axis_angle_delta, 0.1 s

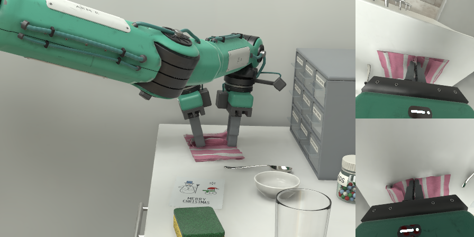R 778 -224 14, -6 5 -100, -61 -79 0, 4. L 717 -179 16, 20 -16 -97, 63 78 0, 5. Camera -222 -1051 440, 68 68 -28, 71 -70 2

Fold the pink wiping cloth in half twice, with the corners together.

right position: 0.0 -0.1 -0.5; rotation: 0.65 0.63 -0.42 0.2; gripper: 0.5
left position: 0.0 0.0 -0.6; rotation: 0.60 0.80 0.00 0.5; gripper: 0.6
